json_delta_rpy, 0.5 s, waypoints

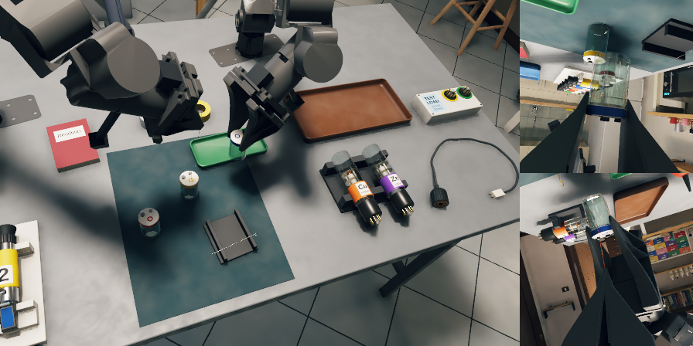R 377 -3 180, 9 86 -50, -98 17 11, 0. L 386 74 120, 11 -78 -62, 99 10 5, 32. Camera 742 -189 649, -43 40 -81, 51 85 15

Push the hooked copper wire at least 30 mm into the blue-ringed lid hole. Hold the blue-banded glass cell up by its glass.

{"left": {"position": {"x": 21.1, "y": 0.3, "z": -60.0}, "rotation": {"roll": 0.1, "pitch": -0.1, "yaw": -0.1}, "grip": 0.39}}
